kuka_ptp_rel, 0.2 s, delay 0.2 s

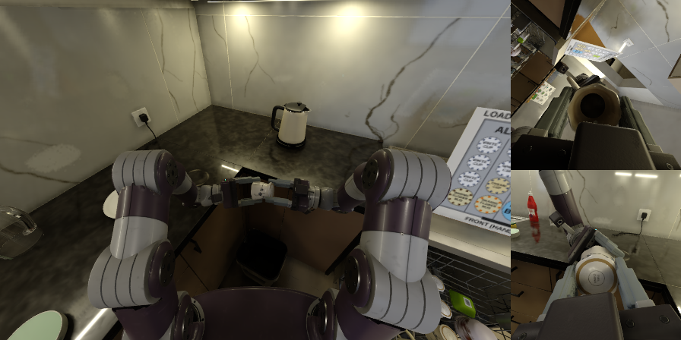R joints 15 13 24 120 -94 -90 6, 395 -51 999, 21 98 -3, 94 -20 28, 53. L joints 4 20 27 111 -87 -91 144, 416 -8 979, 12 -99 3, 53 9 84, 66. Torso joints 558. Base. Head 0 43. Camera 26 -1 1440, 73 0 -68, 0 -100 0

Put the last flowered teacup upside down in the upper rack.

R: PTP_REL {A1 0.02, A2 -0.05, A3 0.01, A4 0.05, A5 -0.02, A6 -0.01, A7 -0.02}
R: GRIP(43.5)
L: PTP_REL {A1 -0.01, A2 -0.05, A3 0.01, A4 0.05, A5 0.00, A6 0.00, A7 -0.03}
L: GRIP(56.5)
SET_base({forward 0.0, left -10.1, turn_left -7.19})
